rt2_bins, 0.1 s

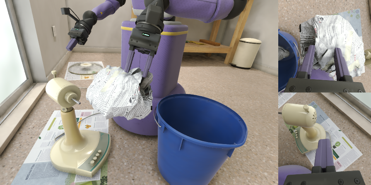R 307 -238 399, 77 11 -63, 14 -99 -1, 0. L 406 152 416, 45 3 -89, 35 -92 15, 34. Camera 712 336 534, -78 -44 -45, -52 85 7

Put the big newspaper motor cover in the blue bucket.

0 128 128 128 128 128 128 255 116 142 130 128 134 136 164
